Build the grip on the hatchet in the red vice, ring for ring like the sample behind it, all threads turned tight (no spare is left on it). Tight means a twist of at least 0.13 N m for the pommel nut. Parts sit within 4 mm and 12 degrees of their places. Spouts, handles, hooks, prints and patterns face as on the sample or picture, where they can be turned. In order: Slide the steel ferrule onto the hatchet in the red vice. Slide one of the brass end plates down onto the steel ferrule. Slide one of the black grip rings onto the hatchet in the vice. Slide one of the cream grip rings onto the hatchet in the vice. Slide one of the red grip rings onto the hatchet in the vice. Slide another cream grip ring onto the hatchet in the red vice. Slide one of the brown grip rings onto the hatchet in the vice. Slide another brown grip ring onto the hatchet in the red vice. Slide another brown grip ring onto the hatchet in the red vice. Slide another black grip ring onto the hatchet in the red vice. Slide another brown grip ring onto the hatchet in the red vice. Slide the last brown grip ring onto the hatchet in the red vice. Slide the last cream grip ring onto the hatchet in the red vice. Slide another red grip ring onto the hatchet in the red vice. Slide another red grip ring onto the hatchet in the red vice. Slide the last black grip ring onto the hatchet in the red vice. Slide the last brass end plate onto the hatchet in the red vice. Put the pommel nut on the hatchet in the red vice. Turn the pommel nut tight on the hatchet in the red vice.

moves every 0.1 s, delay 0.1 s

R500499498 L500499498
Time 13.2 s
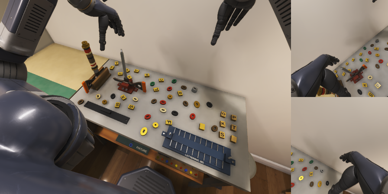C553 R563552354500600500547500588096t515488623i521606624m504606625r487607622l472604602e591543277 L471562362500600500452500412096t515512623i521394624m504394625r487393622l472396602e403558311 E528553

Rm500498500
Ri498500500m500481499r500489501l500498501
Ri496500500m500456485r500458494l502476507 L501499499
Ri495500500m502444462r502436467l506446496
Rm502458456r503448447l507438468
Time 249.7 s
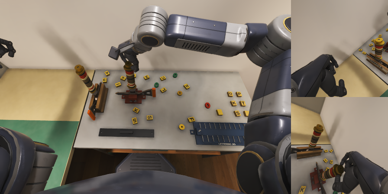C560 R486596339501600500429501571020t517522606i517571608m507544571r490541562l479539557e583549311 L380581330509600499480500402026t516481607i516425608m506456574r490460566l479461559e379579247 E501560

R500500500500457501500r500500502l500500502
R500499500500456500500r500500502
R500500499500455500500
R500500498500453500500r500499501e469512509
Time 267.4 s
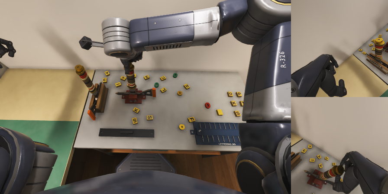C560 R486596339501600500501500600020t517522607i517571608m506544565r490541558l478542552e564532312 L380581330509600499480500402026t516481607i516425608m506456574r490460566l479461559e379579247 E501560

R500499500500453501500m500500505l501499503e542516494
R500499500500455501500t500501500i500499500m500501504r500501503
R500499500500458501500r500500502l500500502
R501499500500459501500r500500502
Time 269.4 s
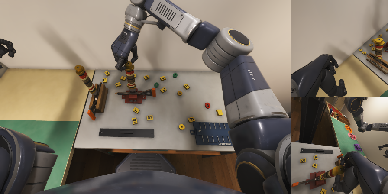C560 R485596339500600500436500423018t517524607i517570608m506544574r490540566l479539560e558558316 L380581330509600498480500402026t516481607i516425608m506456574r490460566l479461559e379579247 E501560

Ri500495500
Rt500497500i500499500
Rt499499499i500498499m500500499r500500499l500500499
Rt500503498i501496497m500500497r500500497l500500497
Ri501495497l501500497
Ri500496498m500500497r500500497
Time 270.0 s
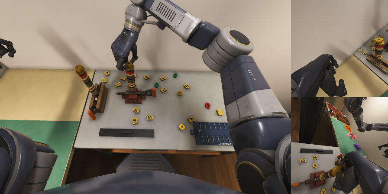C560 R485596339500600500435500424013t517527606i518565607m506544572r490540564l479539558e558558316 L380581330509600499480500402026t516481607i516425608m506456574r490460566l479461559e379579247 E501560

Rt500501500i500497499m500500497r500500497l501501497
R502499499500504500500m500500497e502497501
R502500499500512500500i501496499m500500497r500500497e514499499
R502500500500523500500t500504499i501493498m500500497r500500497l500500498
R502500500500535500500m500500497l500500498
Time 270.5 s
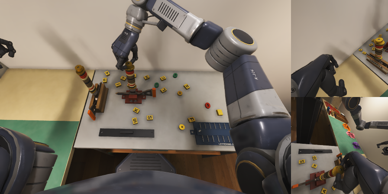C560 R485596339500600500429500429012t517528606i517565607m506544568r491540561l480540554e561558316 L380581330509600498480500402026t516481607i516425608m506456574r490460566l479461559e379579247 E501560

R502500500501543500500t501505499i501493498m500500497r499501497l500500498e542500492
R503500500500546501500m500500497l500501498
R503499500500546501500m500501498
R503500499500545500500r500501499l500501499e527478490
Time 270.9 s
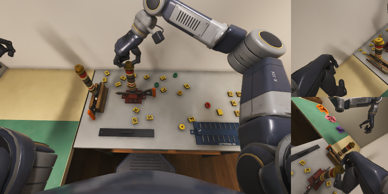C560 R485596340500600500402500481011t517528606i518565608m506544564r490541557l479540552e578557313 L380581330509600499480500402026t516481607i516425608m506456574r490460566l479461559e379579248 E501560

R502500499500544500500
R502500499500543501500
R502500498501541501500t500504498m500500499r500502499l500501500
R502500498500541500500e489478501
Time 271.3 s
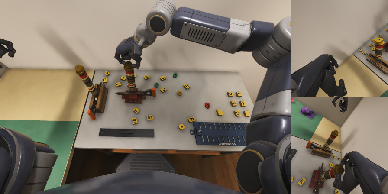C560 R486596340500600500411500546011t518528606i518565608m506545563r490542556l479541551e585546309 L380581330509600499480500402026t516481607i516425608m506456574r490460566l479461559e379579248 E501560

R502500498500543500500
R502500498500537500500
R502499499500528500500
R502499499500517500500
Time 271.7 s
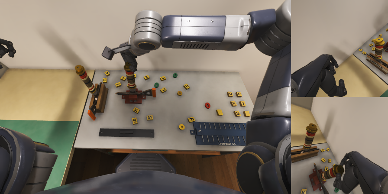C560 R486596339500600500452500588011t517529606i518565608m506545562r490543556l478542551e578538310 L380581330509600498480500402026t516481607i516425608m506456574r490460566l479461559e379579247 E501560

hold
hold
R502500499500511501500
R502500499500524500500
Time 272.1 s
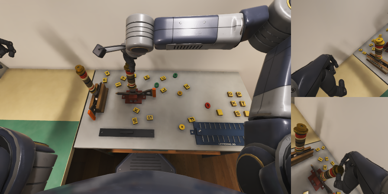C560 R486596339500600500466500594011t516528606i518565608m506545562r490543556l478542551e575537311 L380581330509600498480500402026t516481607i516425608m506456574r490460566l479461559e379579247 E501560

R501500498500537500500e462494505
R500500498500545500500
R500500498500540500500e458498502
R500500498500529500500
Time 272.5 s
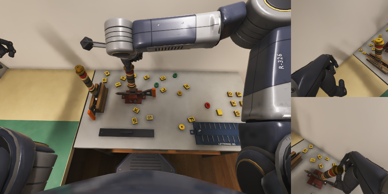C560 R486596339500600500516500599011t515529606i518564608m506545562r490543556l478542551e560535313 L380581330509600499480500402026t516481607i516425608m506456574r490460566l479461559e379579248 E501560

R500499498500516500500
Rt506504498
R501499498500501500500
hold
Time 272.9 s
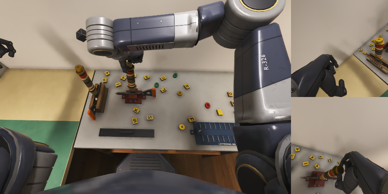C560 R486596339500600500542500591010t513529606i518564607m506545562r490543556l478542551e553535313 L380581330509600498480500402026t516481607i516425608m506456574r490460566l479461559e379579247 E501560

Rt504503499i500496498
R501499499500499500500t501501500i500498500
R501500499500497500500t500499500i500501500
R501500499500490500500t500497500i500502500
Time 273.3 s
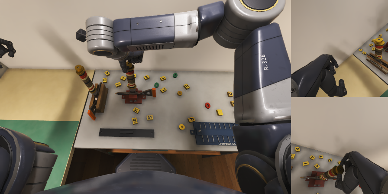C560 R486596339500600500541500591010t513529606i518565608m506545562r490543556l478542551e553535313 L380581330509600499480500402026t516481607i516425608m506456574r490460566l479461559e379579247 E501560

R501500499500481500500t500496501i500503499
R502500500500470500500t500495501i500503500e529497498
R502500500500461500500t501495500i499505500m500499505r500498504l501498502
R501499500500458501500t503497499m500499506l500499503
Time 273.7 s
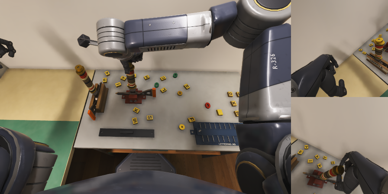C560 R486597339500600500513500599016t513525607i518568607m506545562r490543556l478542551e561534313 L380581330509600498480500402026t516481607i516425608m506456574r490460566l479461559e379579247 E501560

R501499500500459501500m500500506r500498507l501498506e538511495
R501499500500466501500m500500506r500500504l500499503
R500499499500476501500t501500500m500500506r500500504l501498503
R500499499501487500500t501500500l500499503
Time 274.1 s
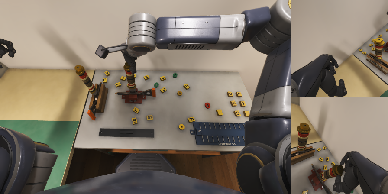C560 R486597339500600500456500590021t516522606i517572608m506544569r490541562l479540556e577538311 L380581330509600499480500402026t516481607i516425608m506456574r490460566l479461559e378579247 E501560

Rr500500502
Rr500500502
hold
Rt501504500i500496500r500499501l500500501
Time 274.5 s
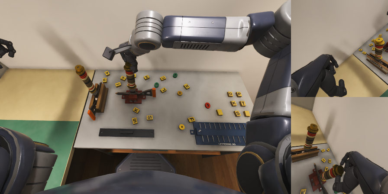C560 R486596340500600501446500584021t516522606i517572608m506544574r490541565l479539559e579540310 L380581330509600499480500402026t516481607i516425608m506456574r490460566l479461559e379579247 E501560

Rt501505500i500495500
Ri500495500
Ri500495500
Ri501495500
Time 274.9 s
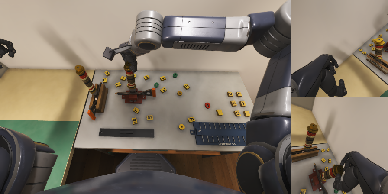C560 R486596340500600501446500584014t517527606i517567608m506544574r490540566l478539560e579540310 L380581330509600498480500402026t516481607i516425608m506456574r490460566l479461559e379579247 E501560

Rt500502500i501495500
Rt500500499i501498499
Rt500505498i501494497m500500498r500500498l501501498
Rt501509496i502490494m500500497r500500497
Rt501511496i502489494m500500497l501500497
Rt501512496i502487494m500500497r500500497l501500497
R501499498500505500500m500500497r500500497e497494500
R501499498500511500500m500500497l500500498
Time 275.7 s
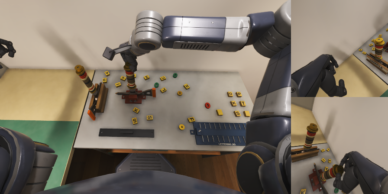C560 R486597340500600500446500584010t518529606i518564607m506544570r490540563l479539557e579540310 L380581330509600498480500402026t516481607i516425608m506456574r490460566l479461559e379579247 E501560

R501499498500517500500m500500497r500500497l500500498
R501499498500520500500
R502499498500518500500m500500497r500501497l500501498
R502499499500513500500
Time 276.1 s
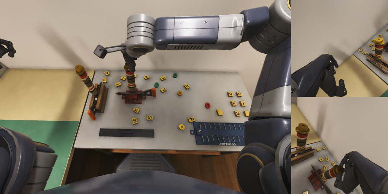C560 R486596339500600500467500594009t515530606i518564607m506544567r491540559l479539554e574537311 L380581330509600498480500402026t516481607i516425608m506456574r490460566l479461559e379579247 E501560

R502499499500507500500t506511495m500500497l500501498e493497501
R502499499500504500500m500501498r499501499
hold
hold
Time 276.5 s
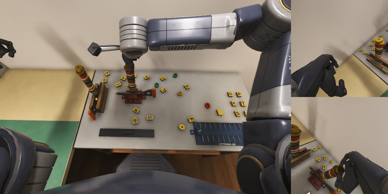C560 R486597339500600500479500598009t514530606i518564607m506544564r491541557l479541552e571536312 L380581330509600499480500402026t516481607i516425608m506456574r490460566l479461559e379579247 E501560

R502499499501504500500r500501499l500501499
R502499499501509500500
R502499498500514500500
R502499498500517500500e483495501
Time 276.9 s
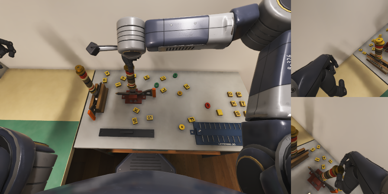C560 R486597339500600500485500599009t514530606i518564608m506545563r490542556l478541551e569536312 L380582330509600498480500402026t516481607i516425608m506456574r490460566l479461559e379579247 E501560

R502499498500514500500
R502499498500510500500
R503499499500507500500t509511495i501488495r500501499
hold
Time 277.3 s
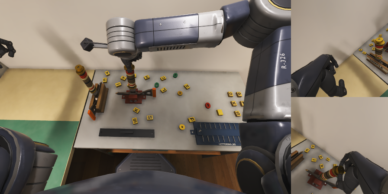C560 R486596339500600500503500600009t511530606i519564608m506545563r490542556l478542551e564534312 L380581330509600498480500402026t516481607i516425608m506456574r490460566l479461559e379579247 E501560

hold
R503500498500506500500t511511495
R503499498500511500500
R503499498500515500500
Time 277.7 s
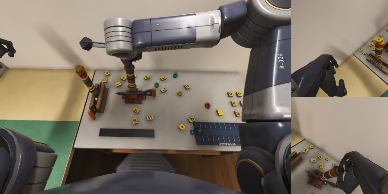C560 R486596339500600500508500600009t511530606i519564608m506545563r490543556l478542551e563534313 L380581330509600498480500402026t516481607i516425608m506456574r490460566l479461559e379579247 E501560

R502500498500517500500
R498500498500515501500
R497499498500511500500e487499500
R497499499500506500500
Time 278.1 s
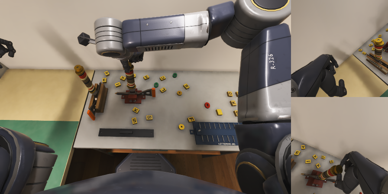C560 R486596339500600500529500596008t515530606i518562607m506545563r490543556l478542551e556535313 L379581330509600499480500402026t516481607i516425608m506456574r490460566l479461559e378579248 E501560

hold
hold
hold
Rt507508497i501492497
Rt503503499i501497499
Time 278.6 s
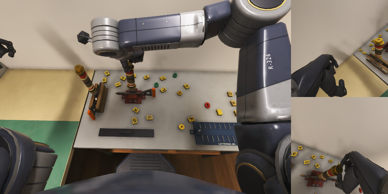C560 R487596339500600500534500594008t513531606i518562607m506545563r490543556l478542551e555534313 L379581330509600499480500402026t516481607i516425608m506456574r490460566l479461559e378579248 E501560

Rt500499500i500501500
R497500499t501497500i500502500
Rt501496499i499502499
Rt502495501i499503499
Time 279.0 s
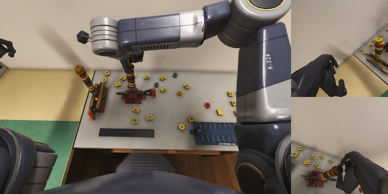C560 R486596339500600500534500594011t511529606i518565608m506545563r490543556l478542551e555534313 L379581330509600498480500402026t516481607i516425608m506456574r490460566l479461559e379579248 E501560

Rt503490500i498511499m500499505r500498504l500499504
Rt504489500i499509500m500498507r500499503l500499503
Rt503495499m500498508r500498507l501498506
Rm500500506r500499504l500499503
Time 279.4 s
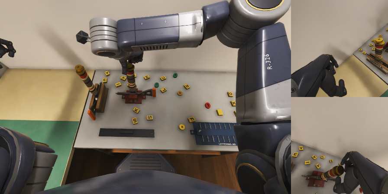C560 R486596339500600500534500594025t515518606i516574607m506543569r490541559l478541554e555535313 L380581330509600498480500402026t516481607i516425608m506456574r490460566l479461559e379579247 E501560

R502498499t501502500m500501504l500500503
R501492499t501501500r500500502l500500502
R501484498
R505476498m500500501r500500502
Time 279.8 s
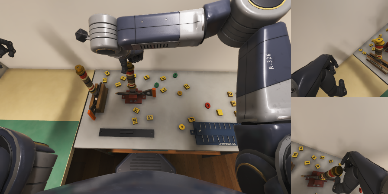C560 R486594339500600500534500594025t516519606i516575607m506544574r490540563l478540558e555534313 L380581330509600498480500402026t516481607i516425608m506456574r490460566l479461559e379579247 E501560

R512472498r500500502l500500501e512485495
R528479497500498501500e529486493
R543489495500496501500r500500502e546490491
R551494494500495501500e553503491
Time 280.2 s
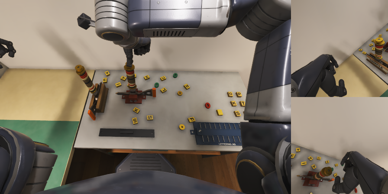C560 R495585338500600500532500595025t517519606i516575607m506544574r490540565l478540559e562528311 L380581330509600499480500402026t516481607i516425608m506456574r490460566l479461559e379579247 E501560

R552495494500496501500l501499501e555512489
R551496495500496501500
R550496495501496500500e552513479
R549496494500496500500e549520477
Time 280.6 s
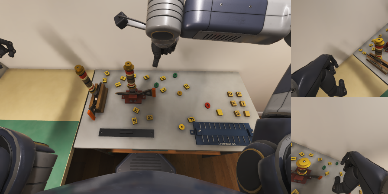C560 R517583336498600501526500597025t516519606i516575607m506544574r490540566l479539560e586531305 L380581330509600498480500402026t516481607i516425608m506456574r490460566l479461559e378579247 E501560

R546496494500496500500e546526476
R536497496500497500500e534521479
R523499497500498500500e520512485
R510499499e509502492
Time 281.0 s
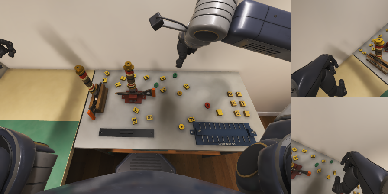C560 R534581334497600501520500598025t516519606i516575607m506544574r490540566l479539560e605540294 L379581330509600499480500402026t516481607i516425608m506456574r490460566l479461559e378579248 E501560

R503499499e502500498
hold
hold
hold
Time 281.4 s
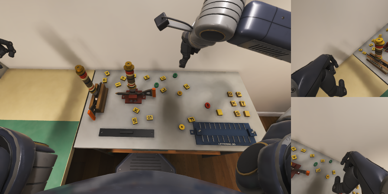C560 R535581334498600501520500598025t516519606i516575607m506544574r490540566l479539560e608541292 L379581330509600498480500402026t516481607i516425608m506456574r490460566l479461559e379579248 E501560

R501500499
hold
hold
hold
